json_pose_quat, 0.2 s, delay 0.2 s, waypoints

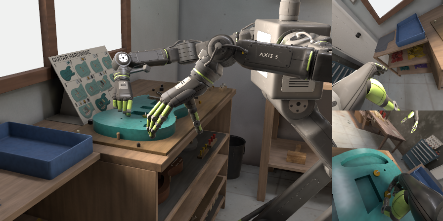R 577 -97 52, 0 -1 -100, -14 99 0, 8, tips 17 30 107, 18 62 107, 7 43 69, -9 41 61, -21 40 55. L 419 421 184, 0 0 -100, -99 -11 0, 96, tips 15 12 123, 21 -106 124, 4 -106 125, -13 -107 122, -28 -104 102. Base. Camera 468 1281 496, -3 -96 -29, -100 2 1
{"right": {"position": [0.577, -0.097, 0.052], "rotation": [0.002, 0.072, -0.997, 0.003], "gripper": 0.008, "thumb": [0.017, 0.030, 0.107], "index": [0.018, 0.062, 0.107], "middle": [0.007, 0.043, 0.069], "ring": [-0.009, 0.041, 0.061], "little": [-0.021, 0.040, 0.055]}, "left": {"position": [0.419, 0.421, 0.184], "rotation": [0.001, 0.747, -0.665, -0.001], "gripper": 0.096, "thumb": [0.015, 0.012, 0.123], "index": [0.021, -0.106, 0.124], "middle": [0.004, -0.106, 0.125], "ring": [-0.013, -0.107, 0.122], "little": [-0.028, -0.104, 0.102]}, "base": [0.000, 0.000, 0.000]}

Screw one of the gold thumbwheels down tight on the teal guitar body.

{"right": {"rotation": [0.003, -0.098, -0.995, 0.003], "gripper": 0.004, "thumb": [0.017, 0.032, 0.105], "index": [0.018, 0.059, 0.106], "middle": [0.007, 0.043, 0.066], "ring": [-0.009, 0.041, 0.059], "little": [-0.021, 0.040, 0.054]}, "left": {"rotation": [-0.001, 0.747, -0.665, -0.004]}}
